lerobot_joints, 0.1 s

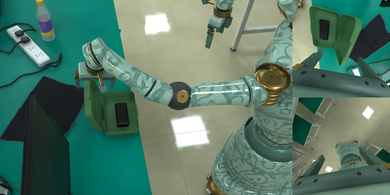R joints 136 5 -91 100 -94 105 -120, 409 48 232, 0 0 -100, 0 -100 0, 110. L joints 106 50 -47 43 115 -132 -11, 644 534 217, 23 -12 -97, 73 68 9, 108. Torso joints 164. Camera 100 1071 1089, 32 -54 -78, -82 -57 5
{"right_j1.pos": 136.4, "right_j2.pos": 5.3, "right_j3.pos": -90.9, "right_j4.pos": 100.0, "right_j5.pos": -94.3, "right_j6.pos": 105.2, "right_j7.pos": -119.5, "right_grip.pos": 100, "left_j1.pos": 106.2, "left_j2.pos": 49.6, "left_j3.pos": -47.1, "left_j4.pos": 42.8, "left_j5.pos": 115.3, "left_j6.pos": -132.5, "left_j7.pos": -10.8, "left_grip.pos": 99, "t1.pos": 164.5}

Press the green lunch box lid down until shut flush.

{"right_j1.pos": 136.4, "right_j2.pos": 5.2, "right_j3.pos": -91.0, "right_j4.pos": 99.9, "right_j5.pos": -94.3, "right_j6.pos": 105.2, "right_j7.pos": -119.6, "right_grip.pos": 100, "left_j1.pos": 102.3, "left_j2.pos": 50.3, "left_j3.pos": -46.2, "left_j4.pos": 44.0, "left_j5.pos": 112.9, "left_j6.pos": -128.0, "left_j7.pos": -13.6, "left_grip.pos": 99, "t1.pos": 164.4}
